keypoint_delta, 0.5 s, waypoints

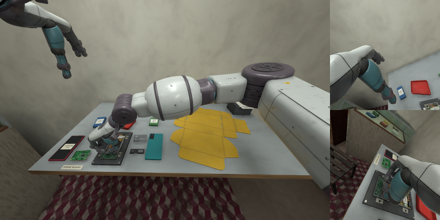R -257 418 324, -2 100 1, -99 -2 11, 0, tips 24 45 133, 28 70 136, 9 55 79. L -321 58 423, -7 94 34, 13 35 -93, 119, tips 22 14 152, 30 -130 154, 6 -130 154. Base. Camera 1248, 0 52 85, 100 0 0

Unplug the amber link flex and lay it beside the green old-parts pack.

R526491535t501507497i501492496m500501499 L500500500 B500500500
